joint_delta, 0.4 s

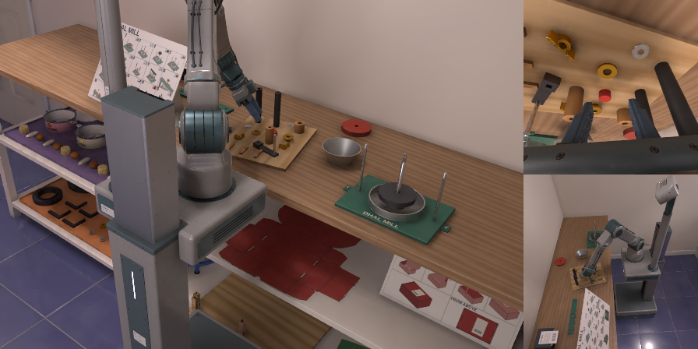R joints -43 36 -10 113 -44 41 -54, 514 166 82, 31 -46 -83, 82 57 -1, 46. Torso joints 591. Base. Camera -876 -844 929, 69 49 -53, 60 -80 4

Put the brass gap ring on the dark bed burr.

R497510496507484475510500 B500500500
